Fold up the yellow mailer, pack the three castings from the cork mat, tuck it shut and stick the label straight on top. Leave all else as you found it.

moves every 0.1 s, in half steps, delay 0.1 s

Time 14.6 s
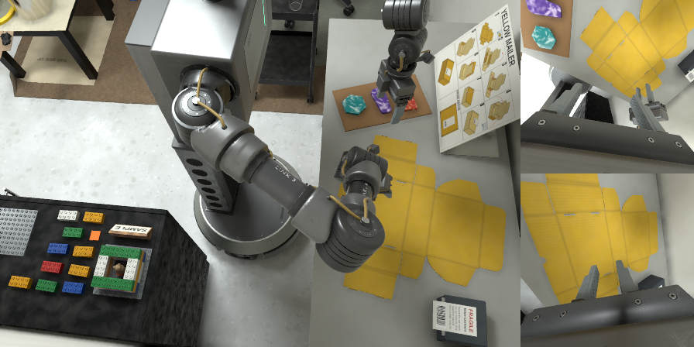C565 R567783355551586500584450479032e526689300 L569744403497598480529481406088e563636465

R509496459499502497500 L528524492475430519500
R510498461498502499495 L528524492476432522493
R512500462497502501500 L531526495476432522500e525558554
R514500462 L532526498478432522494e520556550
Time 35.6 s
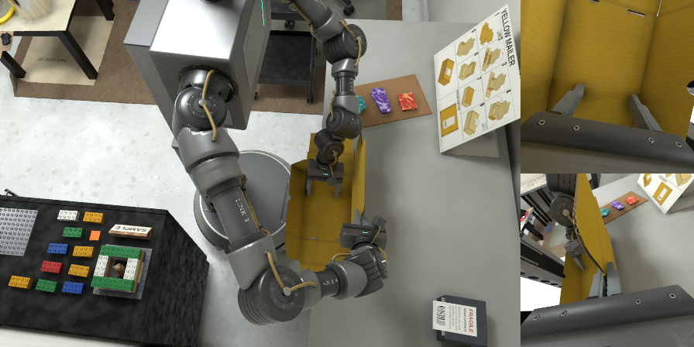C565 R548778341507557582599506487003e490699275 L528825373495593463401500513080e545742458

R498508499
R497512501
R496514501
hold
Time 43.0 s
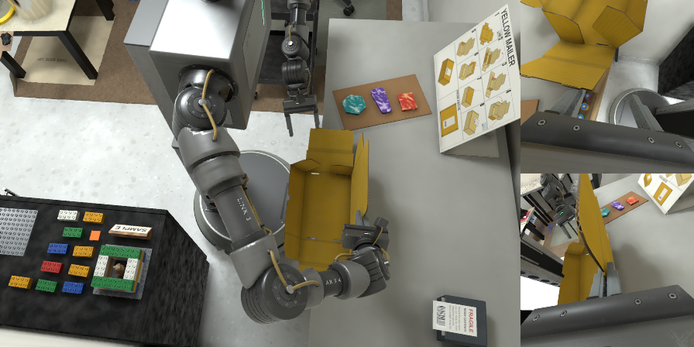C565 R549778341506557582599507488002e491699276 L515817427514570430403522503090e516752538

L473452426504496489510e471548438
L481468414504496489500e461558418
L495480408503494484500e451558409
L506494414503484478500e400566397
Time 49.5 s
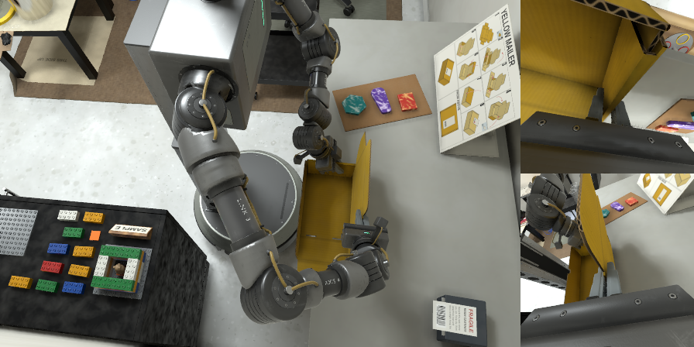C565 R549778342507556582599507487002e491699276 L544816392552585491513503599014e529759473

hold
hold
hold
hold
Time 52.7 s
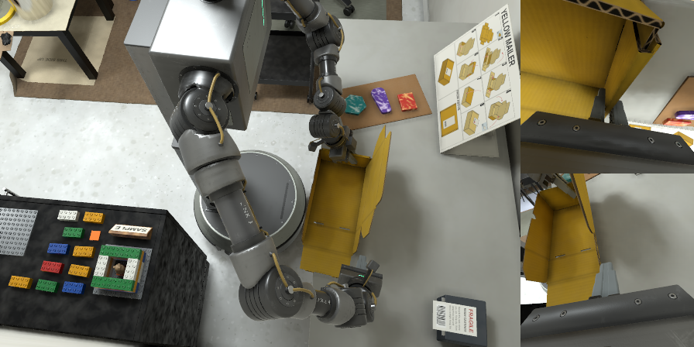C565 R552808316524567570596496471000e489710279 L557817400551585487524500597009e533758484

R505552558495500494500
R482528557489500488500e487508496
R453508548479498479500e453482470
R433498540471496472500e430478461
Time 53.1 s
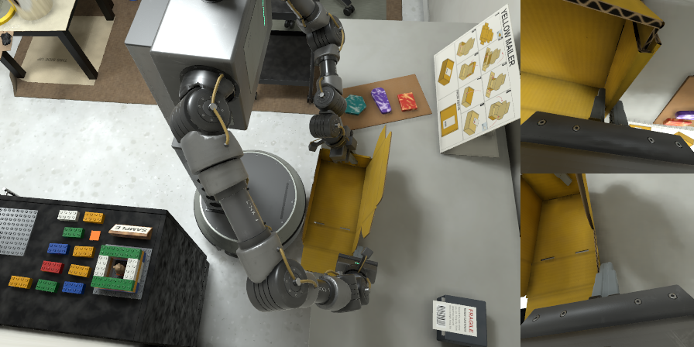C565 R552818326527569567595489472000e492718283 L557817400551585487524500597009e533758484

R434494548465494466500
R447492563460492462500
R473488573455490463500
R494488580451488468500
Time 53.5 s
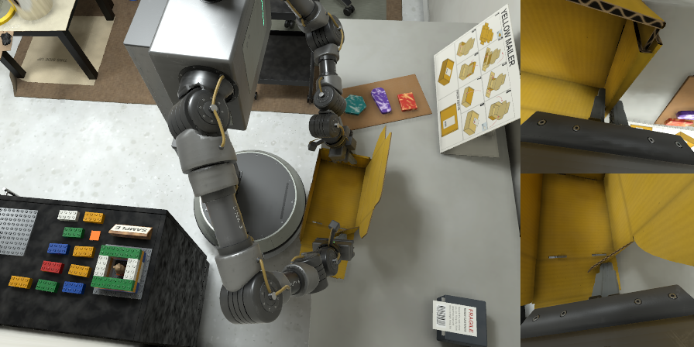C565 R540816337542576550590461483000e479715277 L556817400551585486525500597009e533758484

R521490578450486474500
R542496568450486480500
R557500552457486484500e573532546
R559502533466488489500e568522543
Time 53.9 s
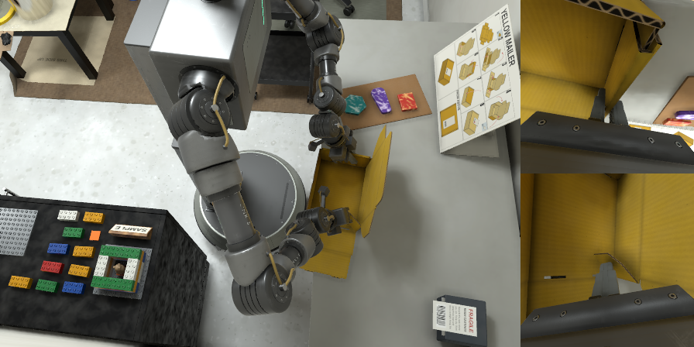C565 R545815351552581527583444508000e484721282 L557817400551585487524500597009e533758484

R547504517479492493500e549512530
R525500506492498498500
R488486492510504503500
R459468479523508505500
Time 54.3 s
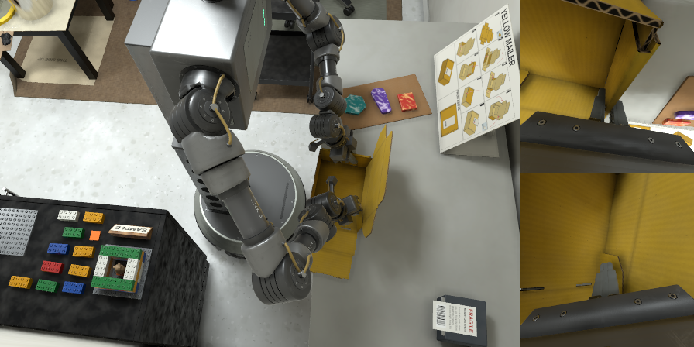C565 R552815354554582520580443518000e494724288 L557817400551585487523500597009e533758484

R442456463532510510500
R445450453538512512500
R455446442541514515500
R458446434543512518500
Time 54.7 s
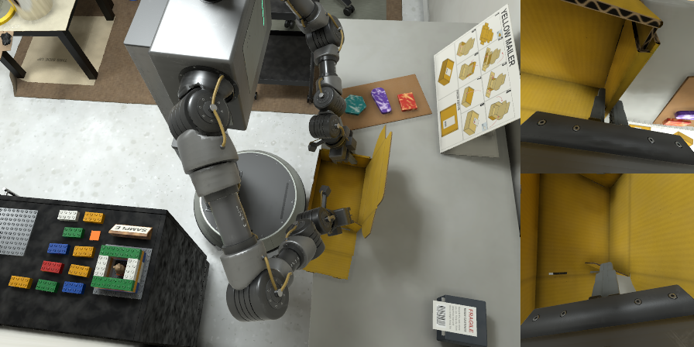C565 R542806346550579534585447499000e482716278 L556817400551585487524500597009e533758484

R429462446534498517500
R392482464525484514500
R369494477518476510500e429456480
R368496479516474509500
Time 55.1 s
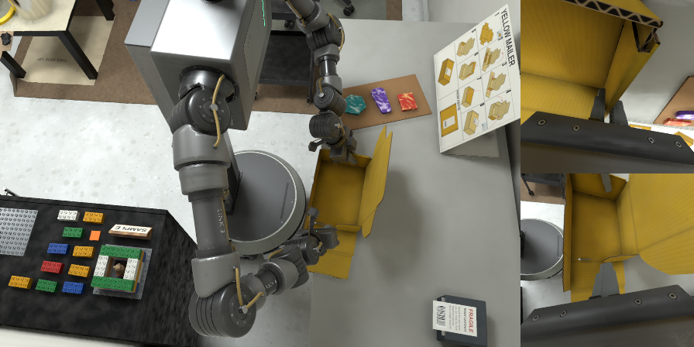C565 R525800337540575552590458492000e466704271 L557817400551585487524500597009e533758484

R375498477516474509500
R381510479514476509500
R416548492509486505500
R459588510
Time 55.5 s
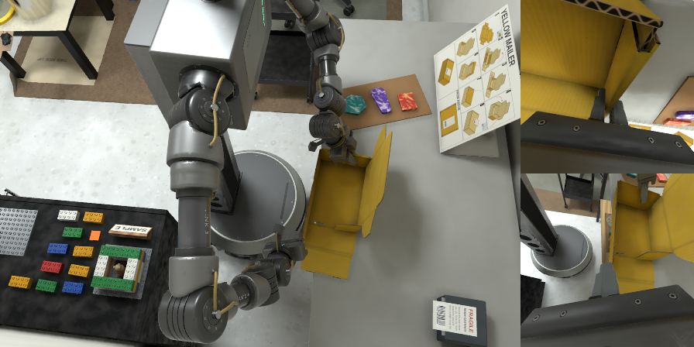C565 R501800333527571565593463503000e454697268 L557817400551585487524500597009e533758484

R501596538
R532576552
R561536532493498502500e559540519
R580506500487498502500e556504507
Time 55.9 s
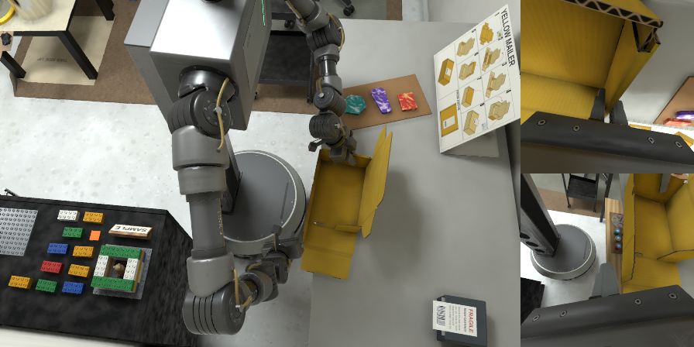C565 R502817340525570566593463503000e461710272 L557817400551585487524500597009e533758484

R592488495482498505500
R586490513479496508500
R577492543477494507500
R561494565475494507500
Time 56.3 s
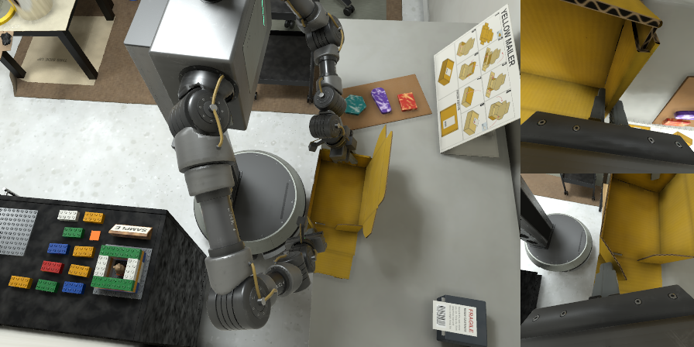C565 R520816342520580556594469511000e477711275 L557817400551585488523500597009e533758484

R535498582476496509500
R510500587476496509500
R484502577481494509500
R472504562483496507500e552520535
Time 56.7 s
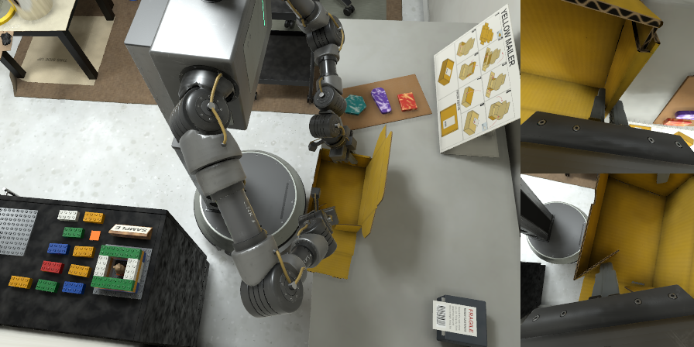C565 R525816356514589544595476518000e489715281 L557817400551585487524500597009e533758484

R470504543e531514522
R479500521
R503482484505500497500
R525462453512502495500
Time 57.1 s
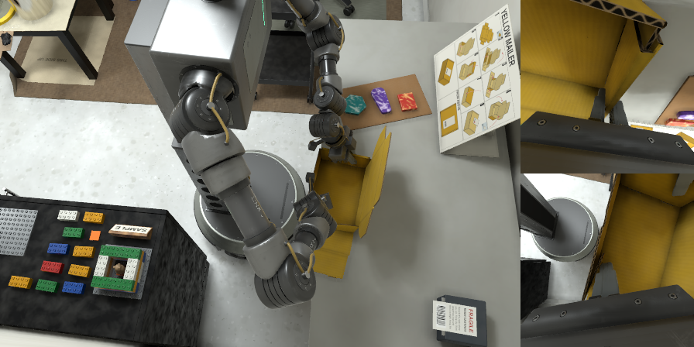C565 R520816363512591539596479520000e496718285 L556817400551585486526501597009e533758484

R527444427517504493500
R514438416519502491513
R490444411515494486500
R477458407509484478500
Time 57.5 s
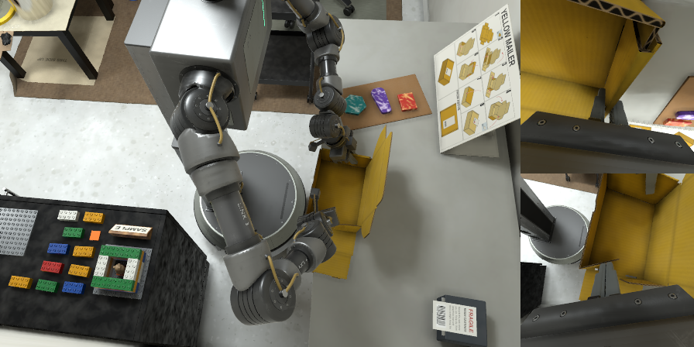C565 R524805349517586549595472516007e485708276 L557817400551585487524500597009e533758484

R463488404501468465500
R454516401493454456510
R447530402487448450500
R448532400485444447509
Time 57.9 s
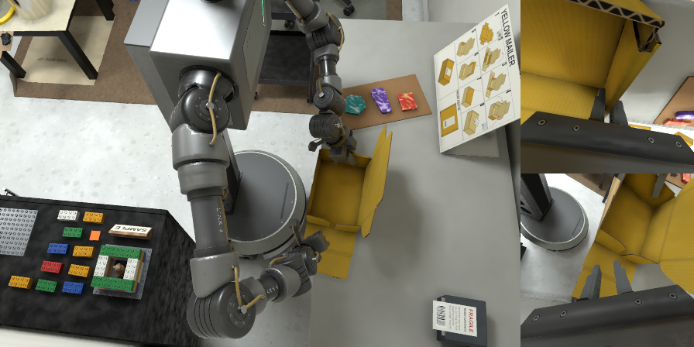C565 R516804329525581553578451538023e466700270 L557817400551585487524500597009e533758484

R447530402485444447500e458488495
R448532404485444447508e473494498
R452536407486448452500
R458546413487454456500
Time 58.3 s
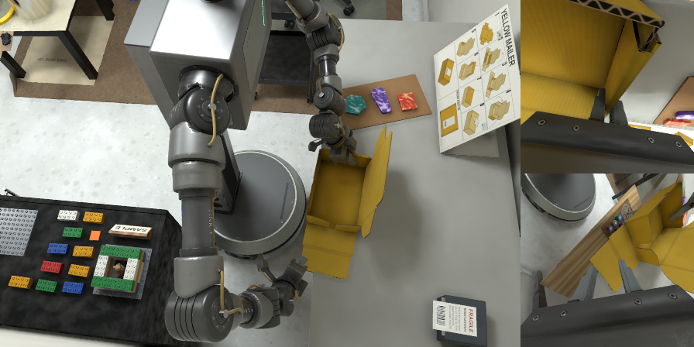C565 R506810310533576557536435566040e457698269 L557817400551585487524500597009e533758484

R483572436492472472500
R502594461495488488500
R511572485
R506530495
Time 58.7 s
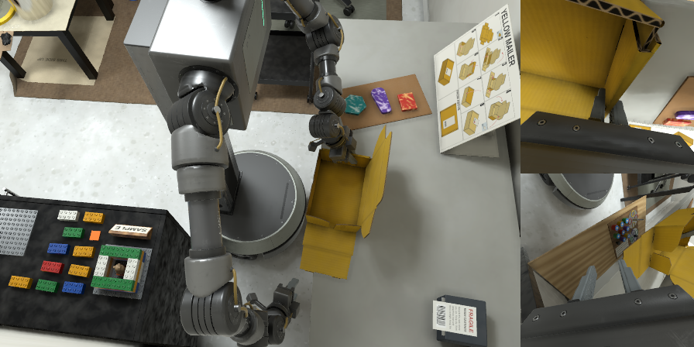C565 R502825298535573559512434574040e460709272 L556817400551585487524500597009e533758484

R502504501
hold
hold
hold
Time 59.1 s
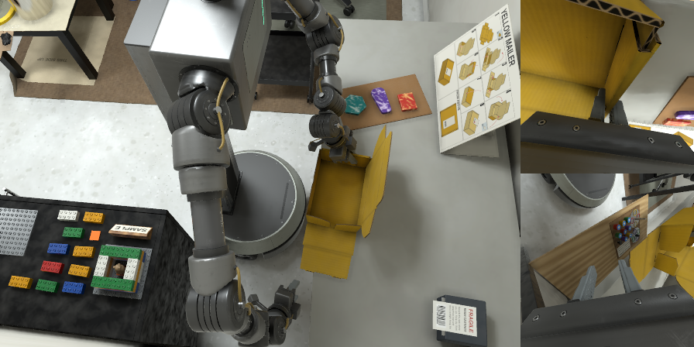C565 R503827298535573559513434574040e462713273 L556817400551585487524500597009e533758484

R524536529500498500500
R543562558500496500500
R542536566
R526480544
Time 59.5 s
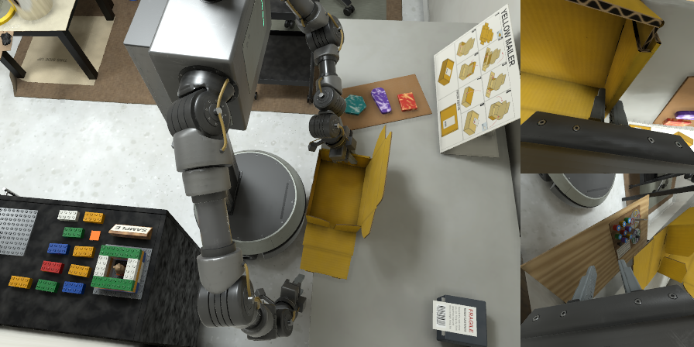C565 R508834305534573560512434574040e466719276 L556817400551585487524500597009e533758484

R514436530
R509420532501500498500
R511412539499500496500
R514416542
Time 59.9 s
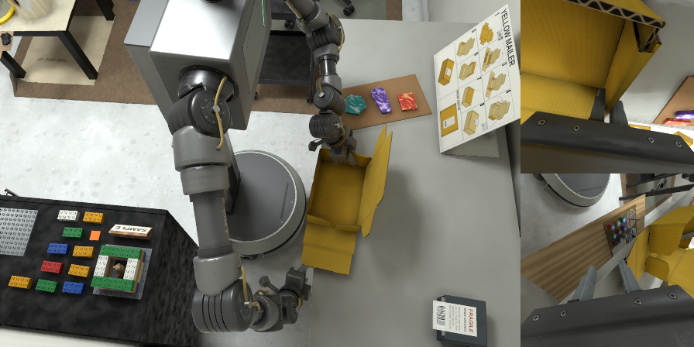C565 R511822311535573559512434575040e465711273 L557817400551585487524500597009e533758484

R524426550497500497500
R534440557496500499500e505466491
R543454564494500500500
R547464569493502502500
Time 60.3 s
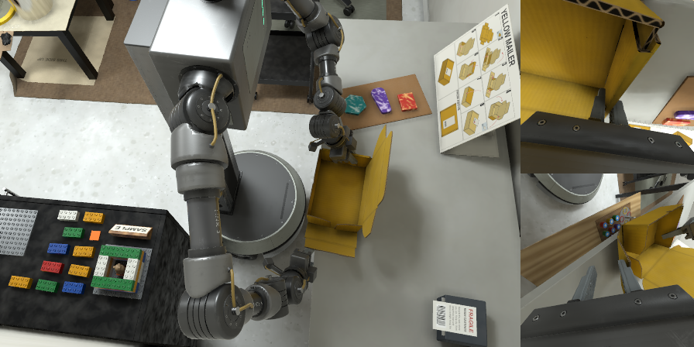C565 R516808321536574556511437577040e462701270 L557817400551585488523500597009e533758484

R550476574493502502500
R552484575491502501500
R551492577485502502500
R548496574474504502505
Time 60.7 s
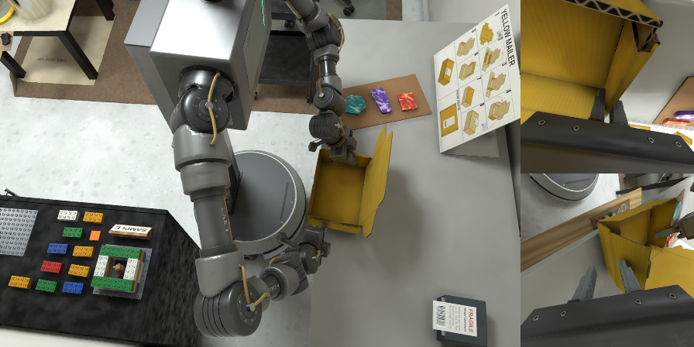C565 R526804335536578551513441580040e469701270 L557817400551585488523500597009e533758484

R545502571460508502500
R541510561446512500512e622534553
R546530540435516492500e637550577
R547552517431516485492e633566597
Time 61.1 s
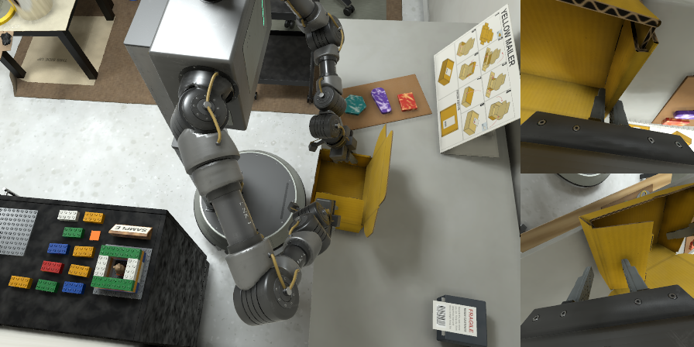C565 R536806348539590518519473594052e494709281 L557817400552585488523500597009e533758483

R545568495442514478500e589574589
R542568486459510477485
R529552482478506485500
R515524486492502493481
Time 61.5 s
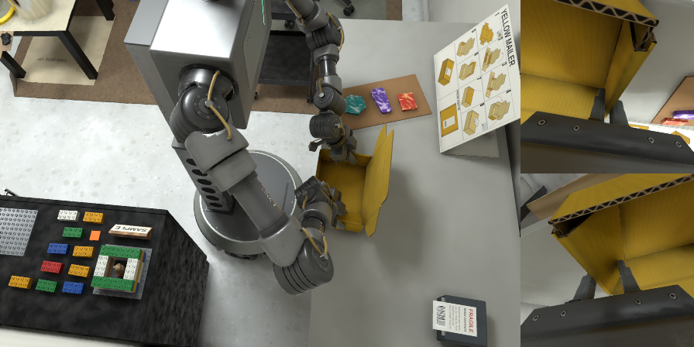C565 R543816347550586489524499597037e506719293 L557817401552585489522500598009e533758483

R505506485
R502500488503500499490
R499500489507502498490
R498500487509502497490e478494478
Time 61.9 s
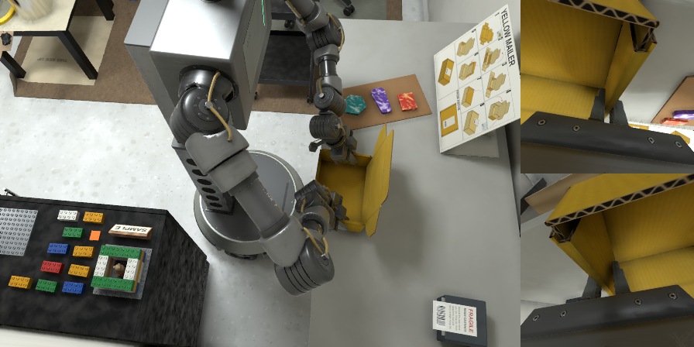C565 R543817345552585488524499597018e506720293 L557817401552585489522500598009e533758483

R498500487513502498492e468498475
R498498487511500497493e467498477
R501498492503500499494e485498489
R502498494493502502494
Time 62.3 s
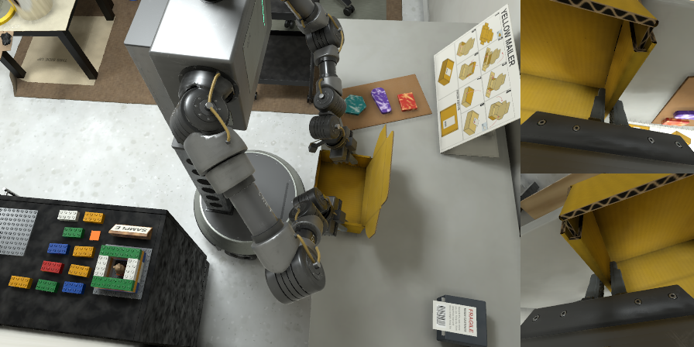C565 R543817343553585495523491597012e501719289 L557816400552585489522500598009e533758483

R503500497489502503494
R503500497487502502500
hold
hold
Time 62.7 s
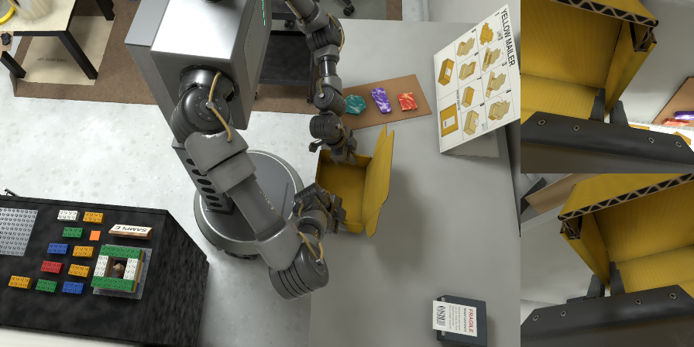C565 R543816343552585488523500597009e503720291 L557817400552585488522500598009e533758483

hold
hold
hold
R503502497 L499500504 B500500499
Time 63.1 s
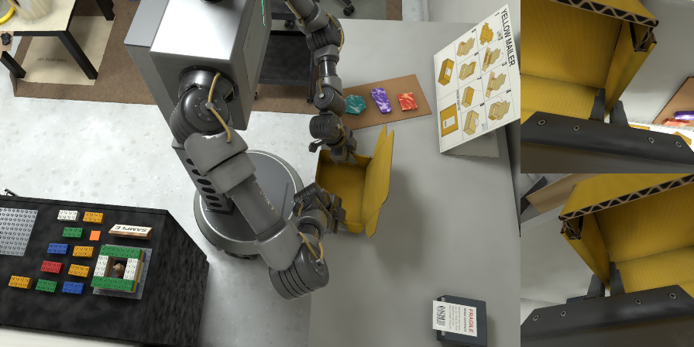C565 R543816343552585488523500597009e503720291 L557817400551585488522500598009e533758483

R504502499 L498500506500502500500 B500500497
R506502500500502500500 L498500508 B500500493
R506502502 L498500508 B500500488
R508502502500502500500 L499500510500502500500 B500500484
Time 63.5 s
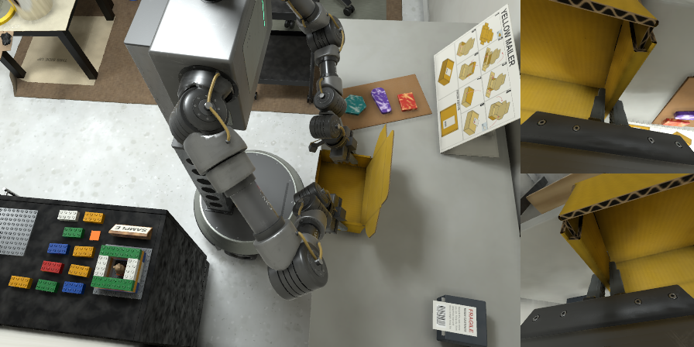C565 R543816343552585488523500597009e503720291 L557817400551585488522500597009e533758483

R511502506500500500500 L500500513500500500500 B500500481
R515502511500498500500 L502500520500498500500 B500500480
R520502517500498500500 L505500525500498500500 B500500478
R525502520500496500500 L506500529500496500500 B500500478
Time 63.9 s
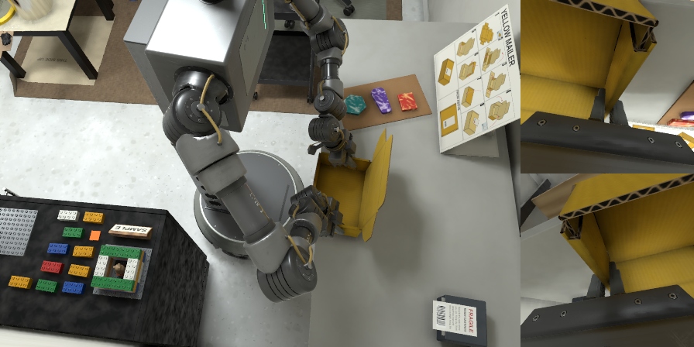C565 R540816340551585486526500597009e496721290 L556817397551585486525500597009e537758480

R527502521500496500500 L505500531500496500500 B500500477
R526502523500496500500 L505500531500496500500 B500500478
R526502523500496500500 L507498532500496500500 B500500479
R527502521500496500500 L507498532500496500500 B500500482
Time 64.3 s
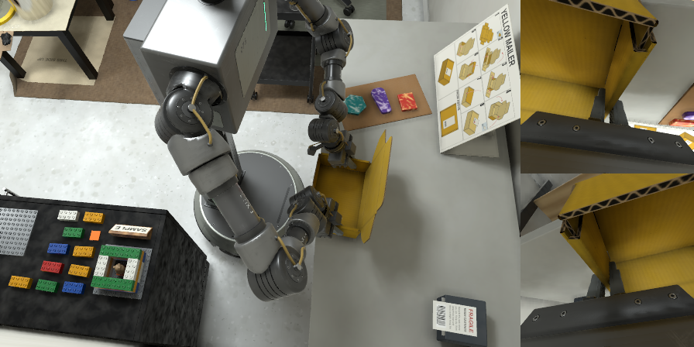C565 R539816339551585486527500596009e492722290 L555817396551585486526500597009e540758479

R525502520500496500500 L507500530500496500500 B500500485
R524502518500496500500 L506500529500496500500 B500500488
R520500515500498500500 L503500524500498500500 B500500492
R517500512500498500500 L502500520500498500500 B500500496
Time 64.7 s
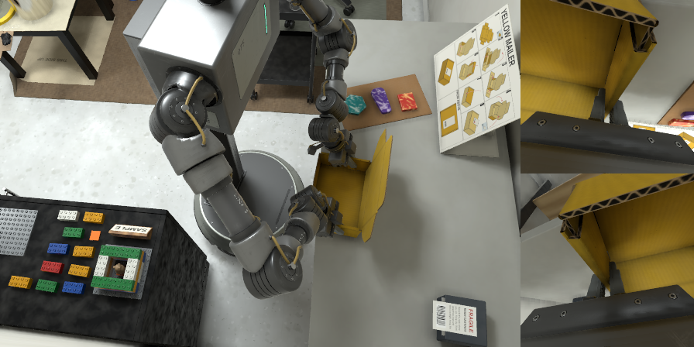C565 R540816340551585487525500597009e489722291 L556817397551585487525500597009e543758479

R514502509 L501500517
R512502508500500500500 L502500515502500501500
R509502505 L501500511
L499500508
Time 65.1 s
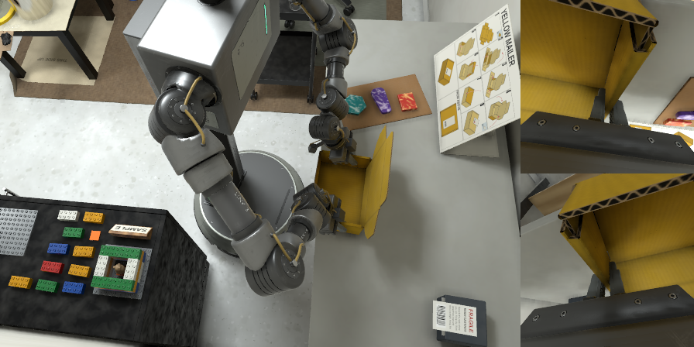C565 R542816342551585488523500597009e491723293 L557817399552585488523500597009e543758481

hold
hold
L497500501
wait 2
R509500505500502500500 L513500504500502500500
R518500508500506500500 L527500507500504500500
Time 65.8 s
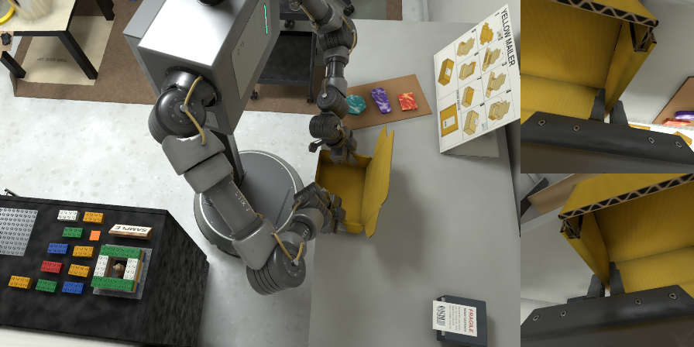C565 R543816343551585488523500597009e491723293 L557817400551585488523500597009e543758482

R527500513500508500500 L543500509500508500500
R533500515500510500500 L549500511500510500500
R538500518500512500500 L557500514500512500500
R540500519500512500500 L561500513500512500500
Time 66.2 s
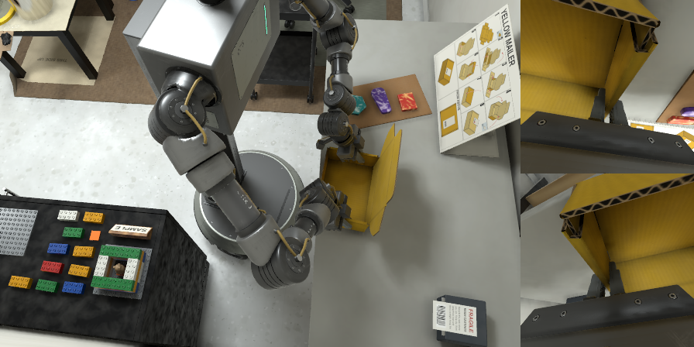C565 R547816345550585486527500596009e494725297 L564817401551585486526500596009e544757485

R540500519500512500500 L562500511500512500500
R540500519501512498500 L561500513500512500500
R540500519501510498500 L559500512502510501500
R539500516500510500500 L553500512502508501500
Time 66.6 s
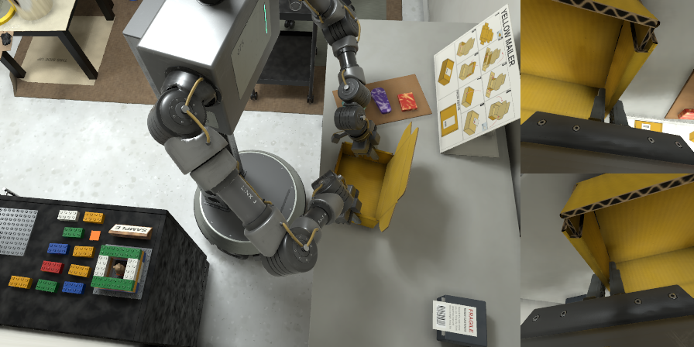C565 R555817349549585482534500594009e499729304 L576817404550585482534501594009e546756489

R535498515 L543500511500506500500
R528498511 L530500512
R517500505 L517500507
R508500502
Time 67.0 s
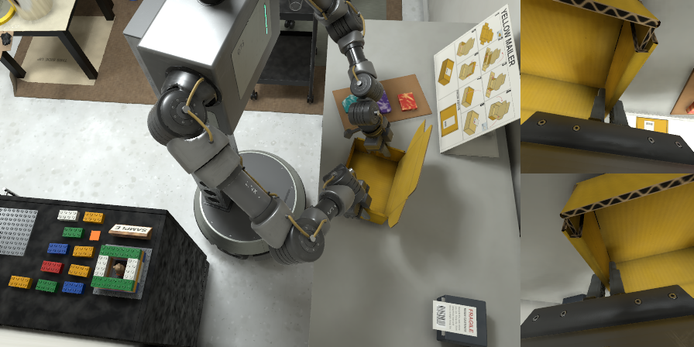C565 R562816352548585480538501593009e503731310 L586817406549585480537501593009e548754491

hold
hold
hold
R499508497500500500510 L499508502500500500510
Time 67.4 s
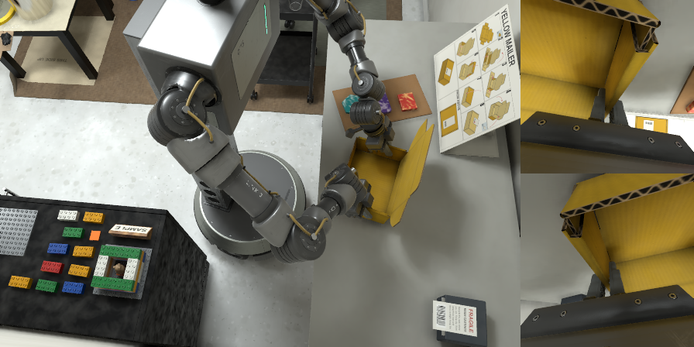C565 R563816352548585480538500593009e503731310 L586817406549585480537500593009e549754491

R499518497500500500504 L501516504500500500504
R499526497 L503524505
R501526498 L505526504
R501522498 L505522504
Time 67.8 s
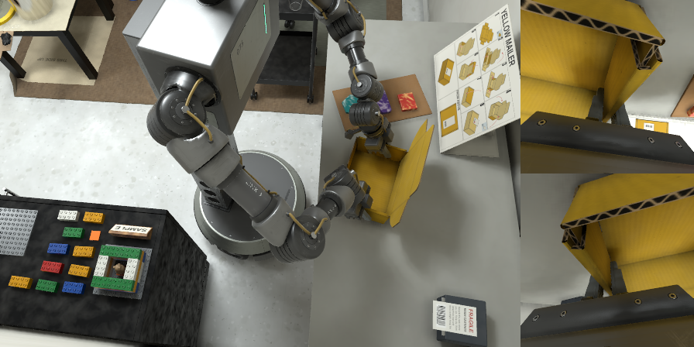C565 R563820352549585480538500593013e503731311 L586819406549585480537501593014e549753491

R499518497 L503522505
R499522497 L503524505
R499526497 L503528505
R501530498 L505532506
